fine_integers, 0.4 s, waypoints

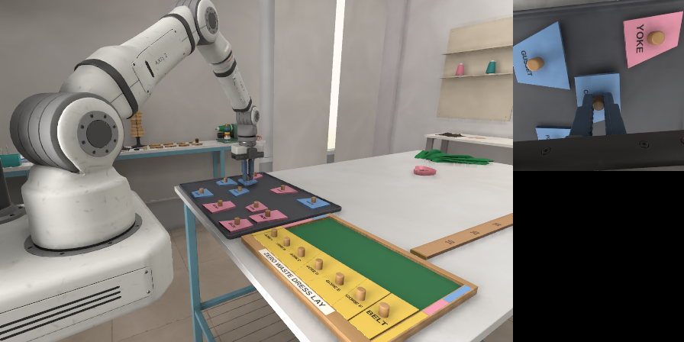R 588 340 33, 1 1 -100, 100 -9 1, 12. Base. Camera 54 -505 318, 54 80 -25, 83 -56 0
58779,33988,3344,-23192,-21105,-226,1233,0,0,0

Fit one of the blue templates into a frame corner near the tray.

58504,28174,7033,-23174,-21081,-115,33,-21,0,0
